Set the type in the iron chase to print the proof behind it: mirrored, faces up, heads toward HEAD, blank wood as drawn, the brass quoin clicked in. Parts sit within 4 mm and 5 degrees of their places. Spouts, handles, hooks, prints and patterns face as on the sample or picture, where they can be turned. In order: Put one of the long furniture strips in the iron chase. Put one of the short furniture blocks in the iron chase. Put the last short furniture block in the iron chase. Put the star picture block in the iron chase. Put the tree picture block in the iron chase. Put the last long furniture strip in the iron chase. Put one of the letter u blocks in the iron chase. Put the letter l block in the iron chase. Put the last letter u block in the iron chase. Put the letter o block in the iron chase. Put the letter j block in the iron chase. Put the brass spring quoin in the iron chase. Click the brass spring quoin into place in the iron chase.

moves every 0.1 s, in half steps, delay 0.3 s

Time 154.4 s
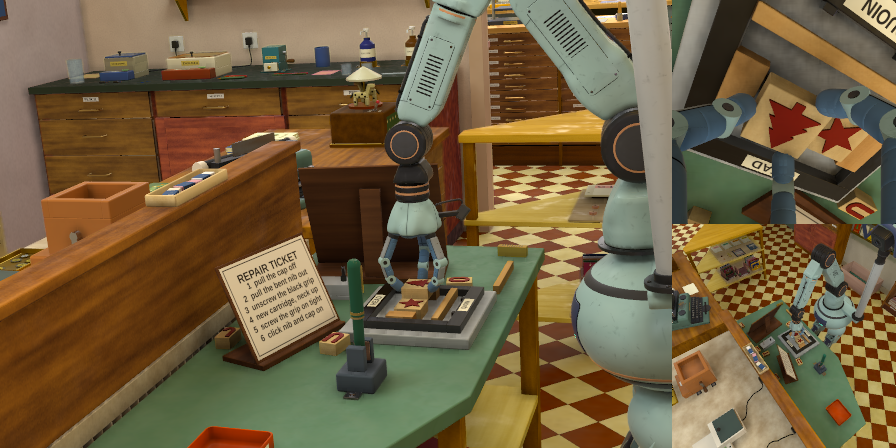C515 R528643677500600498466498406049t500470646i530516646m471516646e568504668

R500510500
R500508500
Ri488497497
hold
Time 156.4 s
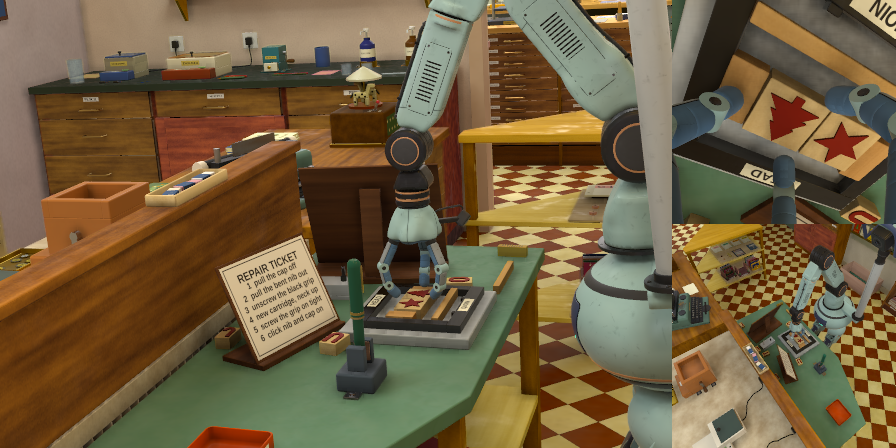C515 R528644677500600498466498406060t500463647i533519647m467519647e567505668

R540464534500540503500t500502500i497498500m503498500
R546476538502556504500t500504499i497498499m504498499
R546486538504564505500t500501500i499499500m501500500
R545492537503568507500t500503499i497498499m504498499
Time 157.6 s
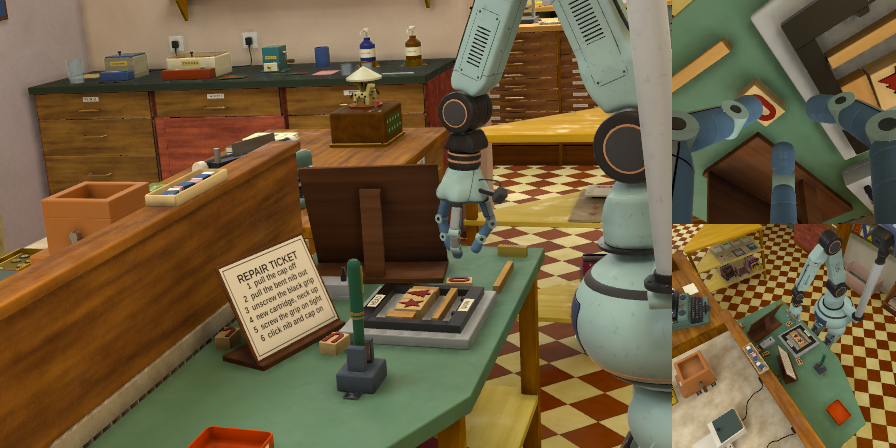C515 R551634697493600503401493492036t500474647i523513647m477512647e588495670

R537502531495568496500
R537506534494568495500
R537510534492568494500
R539516535492566494500
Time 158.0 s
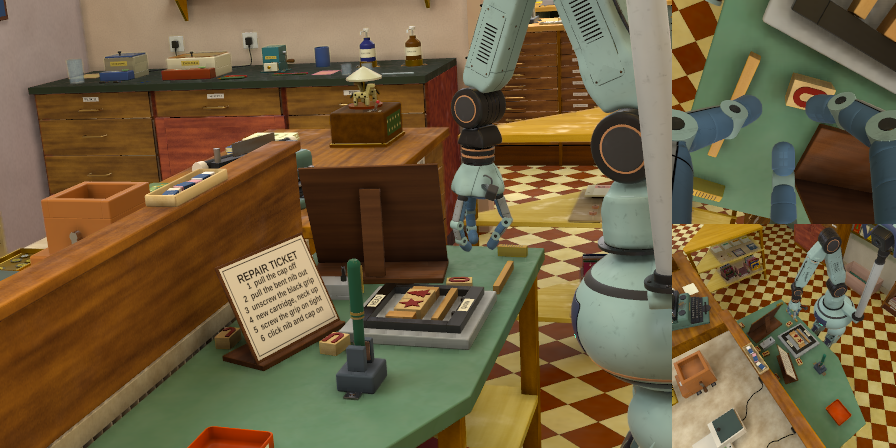C515 R559634703496600502410495544036t500474647i523513647m477512647e591494673

R538526532495564494500
R533532529495560494500
R522536521496550495500
R513540512496540495500
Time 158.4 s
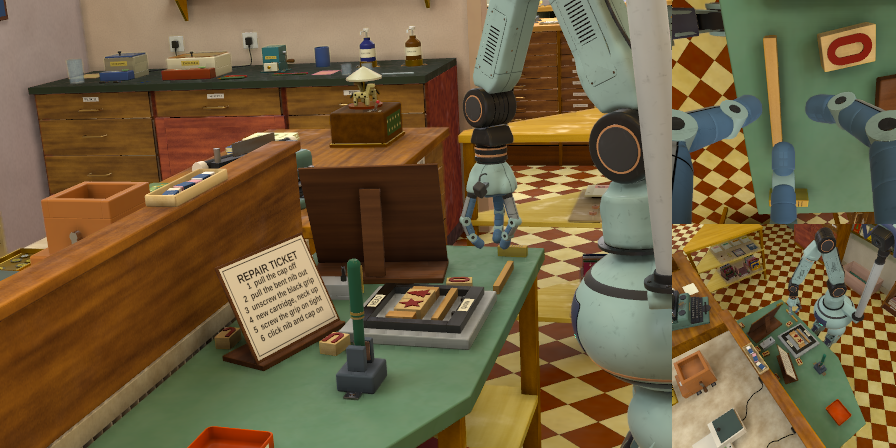C515 R568637711499600497444502583036t500474647i523513647m477512647e590496679

R506534505498526496500
R503524502501516498500
R500512500500508500500
hold
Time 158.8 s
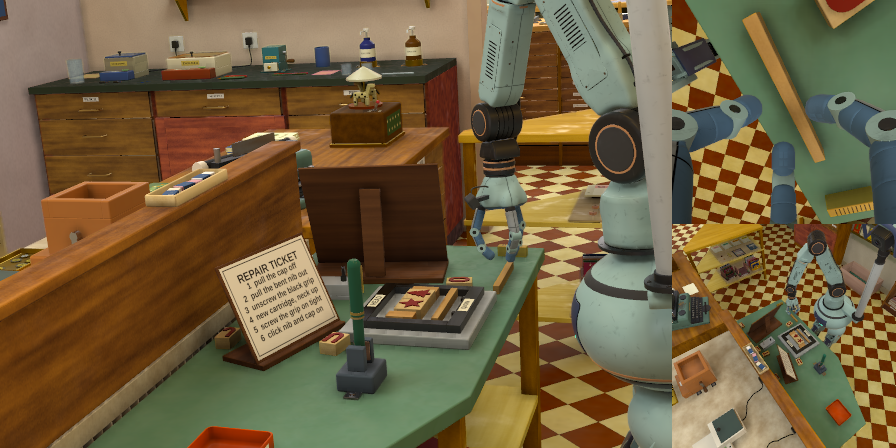C515 R572645714502600493476507597036t500474647i523513647m477512647e586501689

R500500500
hold
R500502500
R500510503
R500520503500502500500
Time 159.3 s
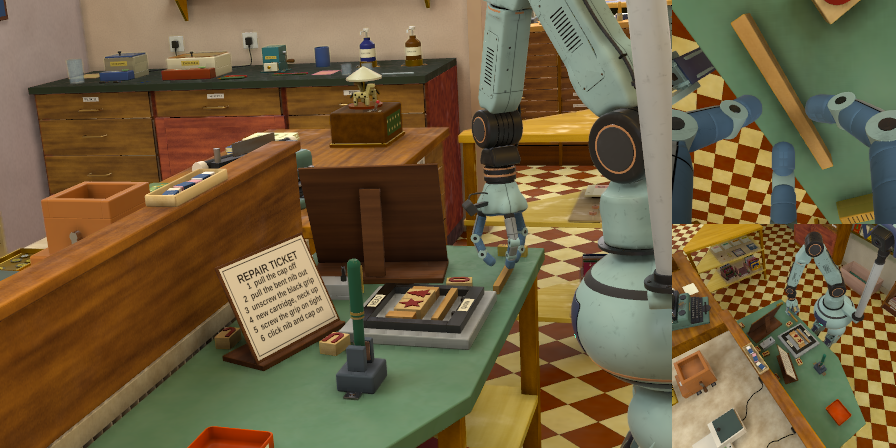C515 R572647715501600493481507598036t500474647i523513647m477512647e585503692

R500526503
R500524500
R500518500
R500514500
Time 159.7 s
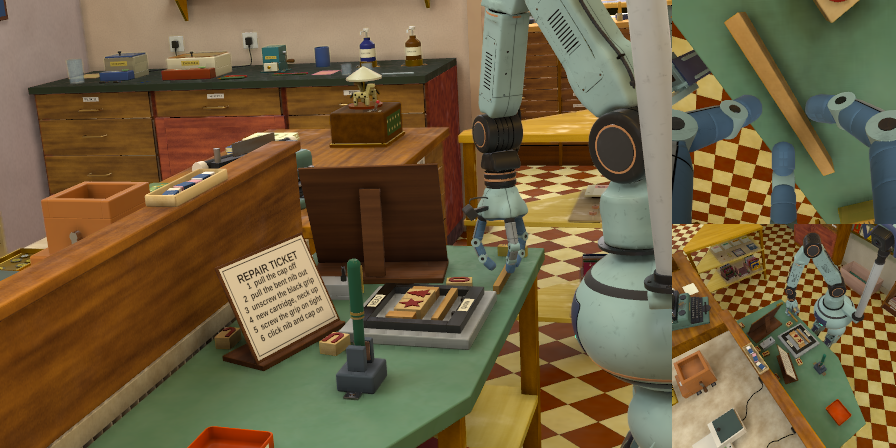C515 R572650715501600493482507598036t500474647i523513647m477512647e583504694

hold
hold
hold
hold
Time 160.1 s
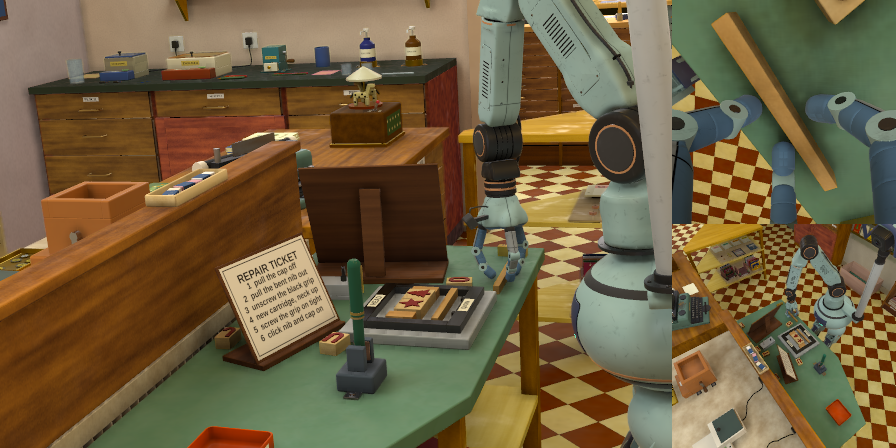C515 R572654715501600493482507598036t500474647i523513647m477512647e581507697

Rt500507500i494497500m506497500
Rt500513500i489494500m511494500
Rt500512500i489494500m511494500
Rt500504498i494497497m506497497
Rt500504497i493496496m507497496
Rt500506498i491494496m507497497
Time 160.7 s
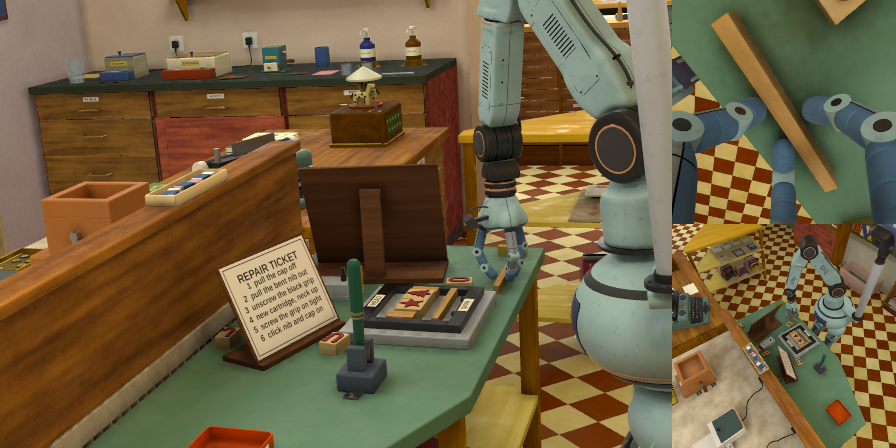C515 R572654715501600493482507598026t500480647i518511647m482510647e581508698

Rm506498499
Rt500504499i492495497
Rm504501499
Ri492494496
